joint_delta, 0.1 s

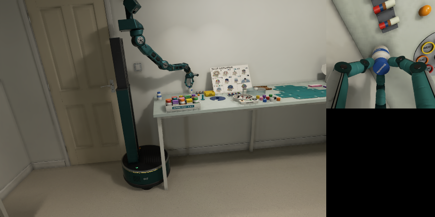R joints -25 38 51 10 -50 164, 587 251 937, 0 0 -100, -80 -60 0, 31, tips 0 -23 153, 22 13 153, -20 12 153. Torso joints 824. Base. Camera 169 -1840 1396, 4 95 -31, 99 -7 -9

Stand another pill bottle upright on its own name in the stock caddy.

R500500500500500500484t500506498i493496497m507496496 B500500500
